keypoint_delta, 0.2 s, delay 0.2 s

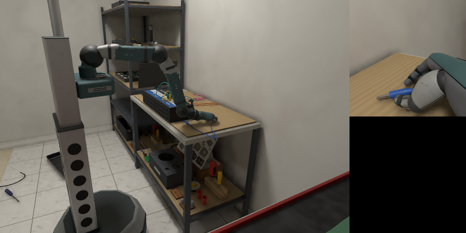R 248 535 1393, 50 51 70, 83 -6 -55, 14, tips 17 28 124, 14 70 126, 6 43 77. Base. Camera 1339, 0 35 94, 100 0 0

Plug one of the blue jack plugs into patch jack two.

R505485507483525491493521490t495494501i501497499m500500499 B500500500
